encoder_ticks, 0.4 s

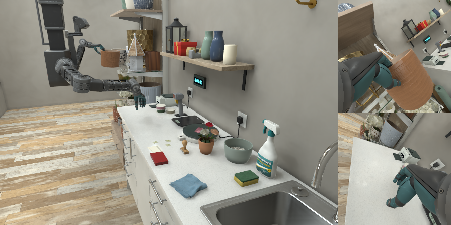R joints 49 74 -58 93 103 -54 -43, 534 -391 1021, 0 -1 -100, 63 77 -1, 56, tips 15 11 125, 21 82 125, 4 82 125, -12 83 121. L joints 1 53 62 116 96 -91 -17, 376 506 1362, 50 -22 -84, -76 35 -54, 7, tips 16 -30 125, 21 -53 124, 4 -49 125, -12 -57 121. Torso joints 457. Base. Camera 136 -2075 1571, 34 88 -33, 93 -36 0
2611,2886,1383,3106,3223,1439,1556,56,15,11,125,21,82,125,4,82,125,-12,83,121,2063,2655,2753,3364,3144,1013,1857,7,16,-30,125,21,-53,124,4,-49,125,-12,-57,121,457,0,0,2048

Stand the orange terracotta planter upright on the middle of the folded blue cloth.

2611,2884,1383,3104,3222,1439,1556,56,15,11,125,21,83,125,4,83,125,-12,83,121,2068,2646,2757,3366,3148,1024,1853,0,23,-69,108,20,-42,120,4,-46,124,-12,-56,121,457,0,-91,2048
